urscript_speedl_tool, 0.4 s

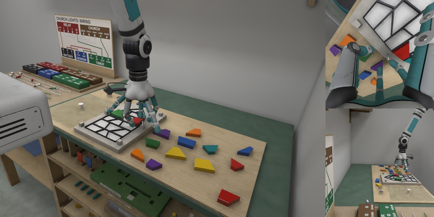R -65 354 624, 3 100 -2, 60 0 80, 53, tips 0 -34 146, 113 -37 129, 20 28 146, -20 28 147, -112 -37 129. Base. Camera 438, 2 44 90, 100 -5 0

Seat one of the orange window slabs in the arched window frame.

speedl(in_tool([-0.128, -0.183, 0.050, -0.04, 0.08, -1.12]), a=5)
rq_move(168)
set_thumb([0.000, 0.000, 0.000])
set_index([0.000, 0.000, 0.000])
set_middle([0.000, 0.000, 0.000])
set_ring([0.000, 0.000, 0.000])
set_little([0.000, 0.000, 0.000])
set_base([0.000, 0.000, 0.000])
